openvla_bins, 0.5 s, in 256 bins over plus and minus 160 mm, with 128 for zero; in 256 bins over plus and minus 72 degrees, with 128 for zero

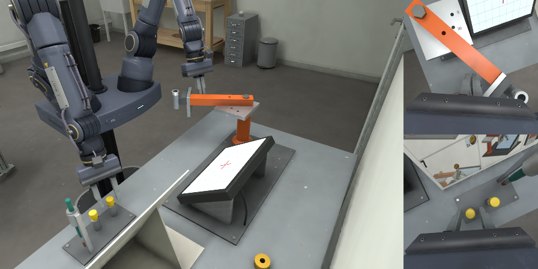R -269 188 820, 21 93 30, -82 33 -47, 40. L -1 -158 1080, 17 93 33, -85 30 -43, 3. Base. Camera 690, -1 -82 -57

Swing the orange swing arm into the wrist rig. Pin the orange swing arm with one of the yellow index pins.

128 131 129 128 128 128 0 126 157 86 126 116 119 16 128 128 128
